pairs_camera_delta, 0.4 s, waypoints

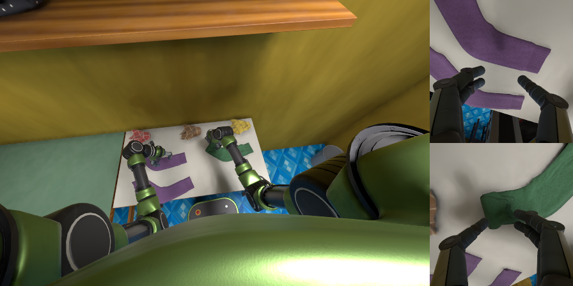R -10 12 974, -1 45 89, 82 52 -25, 42, tips 0 -30 145, 12 29 146, -12 29 147. L -315 109 880, 0 46 89, 89 -40 20, 56, tips 0 37 145, 12 -36 146, -12 -36 146. Base. Head -11 63. Camera 945, 0 -45 -89

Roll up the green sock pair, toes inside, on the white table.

R: position x=-10 y=-5 z=+5 rotation rx=-3.7 ry=+5.1 rz=-2.5 grip=+1 thumb thumb_x=+0 thumb_y=+0 thumb_z=+0 index index_x=+0 index_y=+0 index_z=+0 middle middle_x=+0 middle_y=+1 middle_z=+0 | L: position x=+0 y=+0 z=+0 grip=+1 thumb thumb_x=+0 thumb_y=+1 thumb_z=+0 index index_x=+0 index_y=-1 index_z=+0 middle middle_x=+0 middle_y=+0 middle_z=+0 | base forward=+0 left=+0 turn_left=+0.0 | head pan=-0.1 tilt=+0.0
